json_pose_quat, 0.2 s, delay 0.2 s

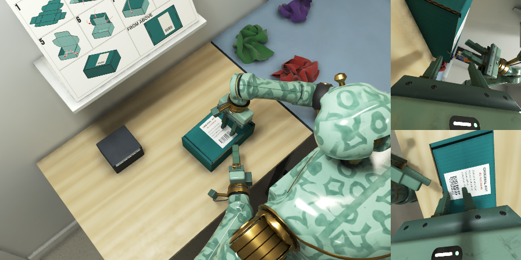R 427 -8 116, -3 25 -97, 99 10 0, 29. L 346 27 97, 76 -63 -14, 19 1 98, 63. Base. Camera 27 419 1253, 37 -27 -89, -63 -78 -3
{"right": {"position": [0.427, -0.008, 0.116], "rotation": [0.094, -0.665, -0.736, -0.084], "gripper": 0.029}, "left": {"position": [0.346, 0.027, 0.097], "rotation": [0.611, 0.660, 0.364, 0.240], "gripper": 0.063}, "base": [0.000, 0.000, 0.000]}

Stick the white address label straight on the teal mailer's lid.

{"right": {"position": [0.458, -0.054, 0.168], "rotation": [0.098, -0.665, -0.736, -0.085], "gripper": 0.094}, "left": {"position": [0.318, 0.072, 0.151], "rotation": [0.614, 0.656, 0.367, 0.243], "gripper": 0.090}}
